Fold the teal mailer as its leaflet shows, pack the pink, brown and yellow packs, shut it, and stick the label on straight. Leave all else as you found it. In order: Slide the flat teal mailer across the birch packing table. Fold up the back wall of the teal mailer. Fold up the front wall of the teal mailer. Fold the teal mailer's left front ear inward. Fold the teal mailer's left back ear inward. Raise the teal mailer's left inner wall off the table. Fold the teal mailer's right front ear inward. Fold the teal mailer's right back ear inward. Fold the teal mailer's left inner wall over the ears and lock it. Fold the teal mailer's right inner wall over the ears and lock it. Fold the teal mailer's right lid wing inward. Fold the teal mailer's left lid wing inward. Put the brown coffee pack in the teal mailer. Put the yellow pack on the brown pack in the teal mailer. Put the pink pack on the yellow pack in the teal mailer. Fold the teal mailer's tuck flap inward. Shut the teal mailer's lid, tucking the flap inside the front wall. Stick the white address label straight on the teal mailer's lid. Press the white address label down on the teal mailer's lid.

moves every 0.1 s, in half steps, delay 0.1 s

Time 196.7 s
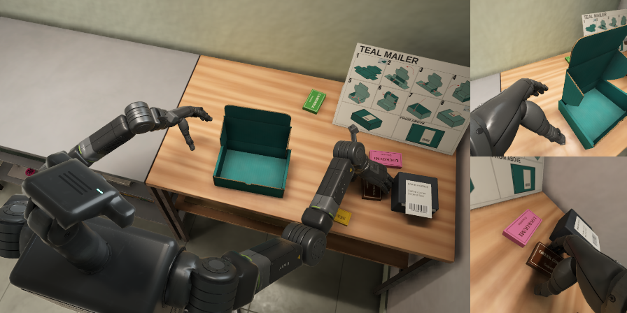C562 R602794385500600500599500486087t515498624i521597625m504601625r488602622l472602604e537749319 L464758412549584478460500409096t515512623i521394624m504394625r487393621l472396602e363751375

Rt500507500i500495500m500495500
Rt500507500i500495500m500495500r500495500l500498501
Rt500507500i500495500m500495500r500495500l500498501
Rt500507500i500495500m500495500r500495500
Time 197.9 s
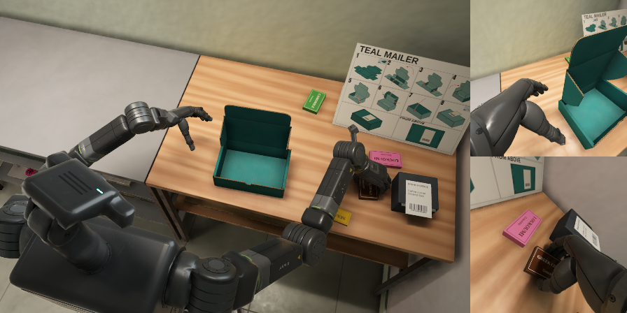C562 R602794385500600500599500486060t515510624i521585625m504585625r488585622l472585609e537749319 L464758412549584478460500409096t515512623i521394624m504394625r487393621l472396602e363751375

Rt500513499i500494500r500498500
Ri500493500m500497500l500499500
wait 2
R496474498
R494450499e513490495
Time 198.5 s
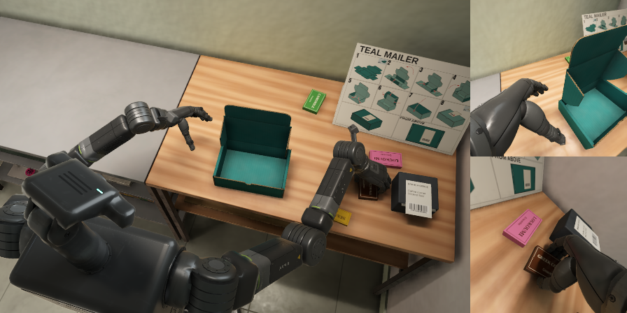C562 R602794385500600500599500486057t516513624i521584625m504585625r487585622l473582610e537749319 L464758412549584478460500409096t515512623i521394624m504394625r487393621l472396602e363751375

R489424499
R485410500
R480396500
R479394502
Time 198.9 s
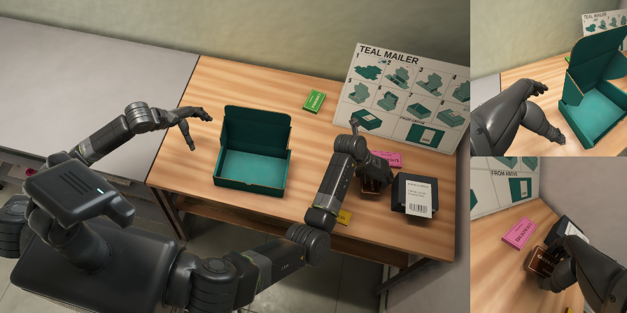C562 R600783385500600500599500486057t515513624i521584625m504585625r487585622l473582610e539747318 L464758412549584478460500409096t515512623i521394624m504394625r487393621l472396602e363751375

R484426501
hold
hold
hold
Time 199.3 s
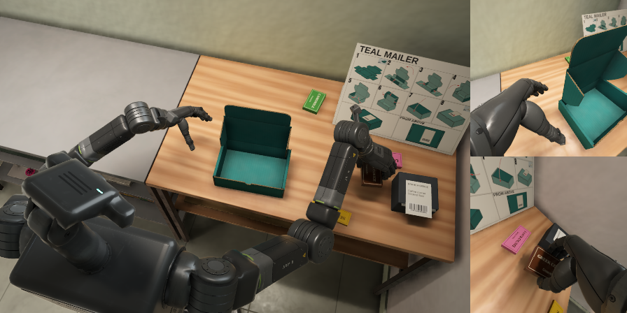C562 R598768385500600500599500486057t515513624i521584625m504585625r487585622l473582610e541744319 L464758412549584478460500409096t515512623i521394624m504394625r487393621l472396602e363751375

hold
hold
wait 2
R462498491500486500500
R429498482500470500500
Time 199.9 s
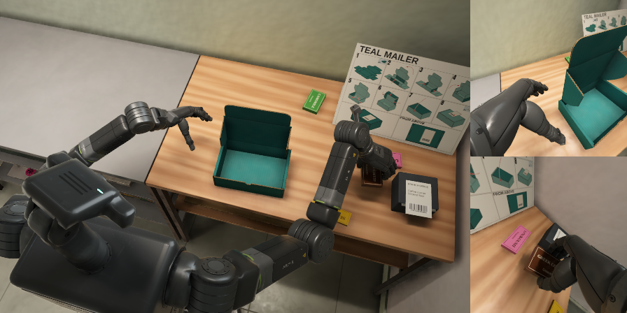C562 R598769385500600500599500486057t515513624i521584625m504585625r487585622l473582610e541744319 L464758412549584478460500409096t515512623i521394624m504394625r487393621l472396602e363751375

R406498474500458500500
R403494472500456500500
R403496472500456500500e499532436
R404498475498458499500
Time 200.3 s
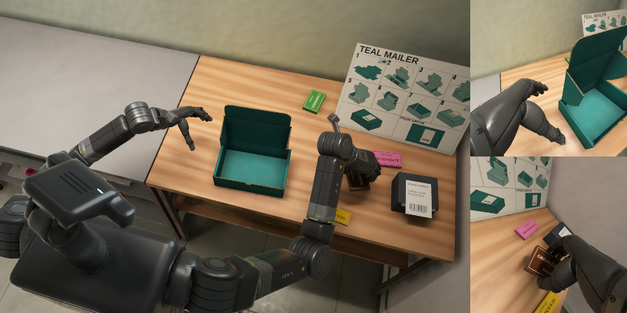C562 R583769381500600501600500509057t515513624i521584625m504585625r487585622l473582610e540752308 L464758412549584478460500409096t515512623i521394624m504394625r487393621l472396602e363751375

R405498476498458499500 L498498499
R405498476499456502500
R405496476499458502500
R404496475499458502500
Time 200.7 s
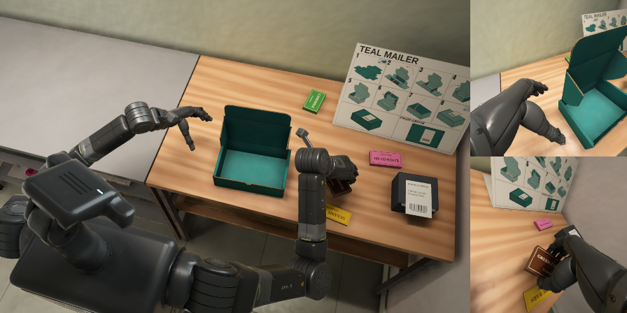C562 R565769377501600500593499537057t515513624i521584625m504585625r487585622l473582610e539757297 L464758412549584478460500409096t515512623i521394624m504394625r487393621l472396602e363751375

R404496475500458500500t498511499r501497500
R405498476500458500500
R405498482499458502500
R406498489499458502500e498504481
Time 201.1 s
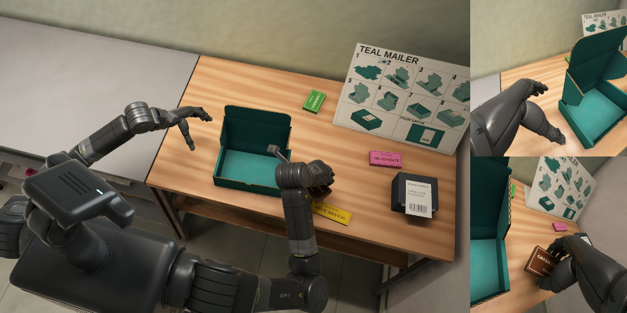C562 R547769372501600500579499561057t515513624i521584625m504585625r488585622l473582610e537760289 L464758412549584478460500409096t515512623i521394624m504394625r487393621l472396602e363751375

R405498500499456502500
R406498507500456500500
R407498516500458500500
R411496525500458500500t501511499r500498500
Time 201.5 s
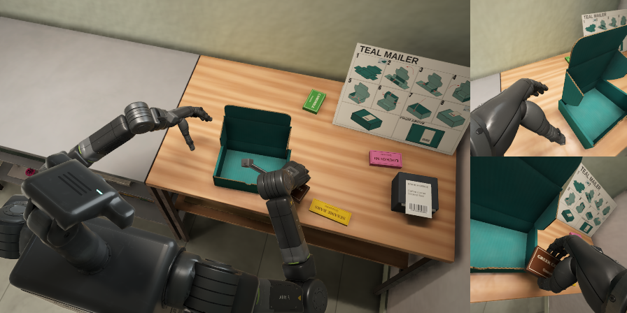C562 R529769372500600500559500581057t514513624i521583625m504585625r488585622l473582610e536761288 L464758412549584478460500409096t515512623i521394624m504394625r487393621l472396602e363751375

R419496537499458502500
R431498549499458502500
R446502563500458500500
R458506571500460500500
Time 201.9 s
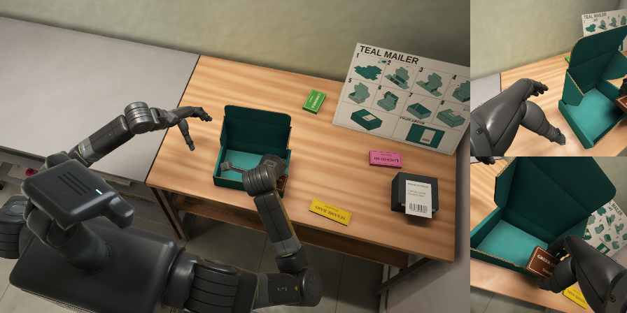C562 R514769378500600500534500594057t515513624i521584625m504585625r487585622l473582610e534762295 L464758412549584479460500409096t515512623i521394624m504394625r487393621l472396602e363751375

R471522568502466501500
R478540556502474501500
R486566535502482501500
R493580521
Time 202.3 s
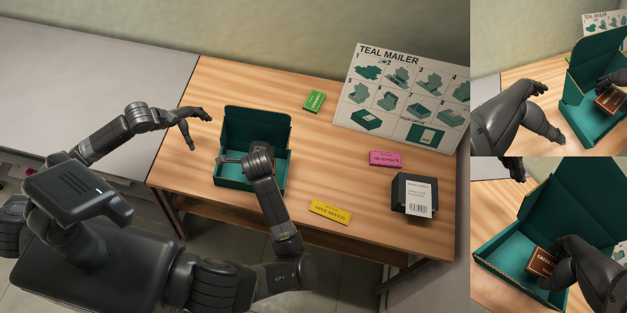C562 R508773391500600500511500599057t515513624i521584625m504585625r487585622l473582610e532762303 L464758412549584478460500409096t515512623i521394624m504394625r487393621l472396602e363751375

R497582505500496500500
R500572500
R501556498
R499538497
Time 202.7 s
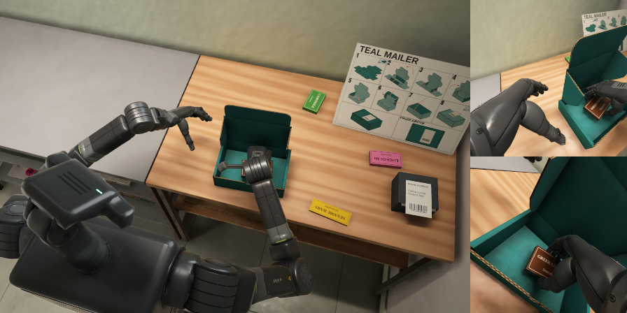C562 R507788394500600499507501600057t515513624i521584625m504585625r487585622l473582610e529765299 L464758412549584478460500409096t515512623i521394624m504394625r487393621l472396602e363751375

R498518499
hold
hold
hold
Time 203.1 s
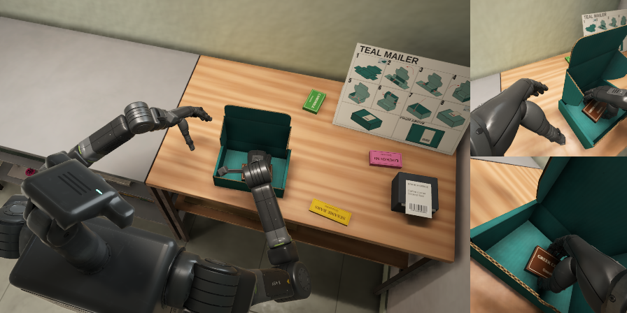C562 R507793394500600500507500600057t515512624i521583625m504585625r487585622l473582610e528766297 L464758412549584478460500409096t515512623i521394624m504394625r487393621l472396602e363751375

Rt501509500i500495500
Rt500503500i500498500m500499500r500499500
Rt500499500i500501500m500501500r500501500
Rt500499500i500502500m500502500r500502500l500502500
R499500497t500499500i500502500m500503500r500503500l500503500
Rt500498500i500503500m500503500r500503500
Rt500493500i500505500m500506500r500506500l501504500
Ri500505500m500504500r500504500l500505499
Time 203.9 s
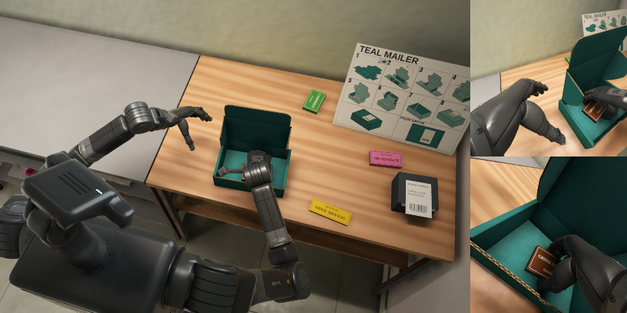C562 R507794393500600500507500600063t515509625i521587626m504588625r487588622l473585610e528766297 L464758412549584478460500409096t515512623i521394624m504394625r487393621l472396602e363751375

Ri500503500m500502500r500502500
Rl500503499
hold
Rl500501500
hold
Rl500501500
R500492500l500502500
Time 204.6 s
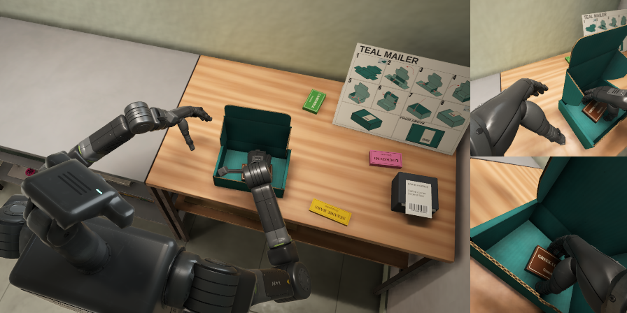C562 R507794393500600500507500600073t515503625i521591626m504591625r487592622l473591609e528766297 L464758412549584478460500409096t515512623i521394624m504394625r487393621l472396602e363751375

R500466500
R498436499
R498416499
R498414499
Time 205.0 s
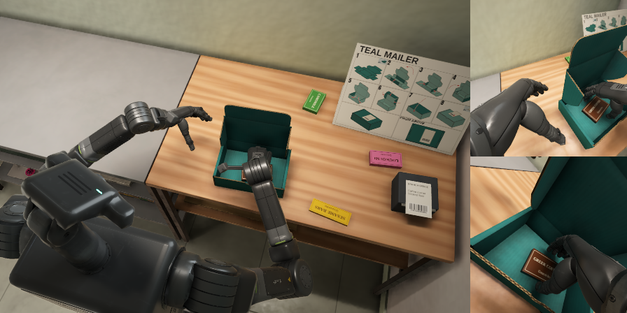C562 R507786394500600500507500600073t515503625i521591626m504591625r487592622l473590609e529765299 L464758412549584478460500409096t515512623i521394624m504394625r487393621l472396602e363751375

R498412499
R498416499
R499444497
R499476497
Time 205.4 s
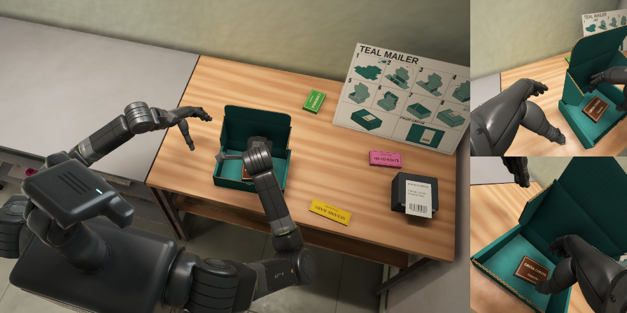C562 R507770394500600500507500600073t515503625i521591626m504591625r487592622l473590609e532761306 L464758412549584478460500409096t515512623i521394624m504394625r487393621l472396602e363751375

hold
hold
R498498499
R506498478500504500500t500504500i500496500m500495500r500496499l499499500
R519498440500510500500i500498500m500499500
